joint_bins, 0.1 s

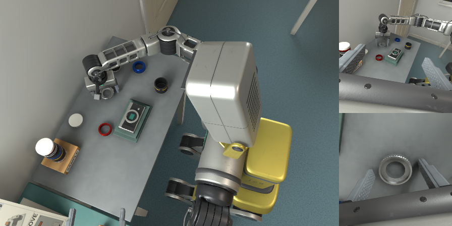R joints 81 23 -82 66 -99 91 -81, 554 -140 737, 0 0 -100, 83 56 0, 84. L joints 7 63 42 113 -42 86 -37, 320 302 1048, 30 -93 -21, -95 -30 -7, 110. Torso joints 232. Base. Camera 140 264 1737, 12 -36 -92, -96 -29 -1

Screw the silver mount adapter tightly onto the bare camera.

128 128 128 128 128 128 130 103 128 128 128 128 128 128 128 255 128 128 128 128
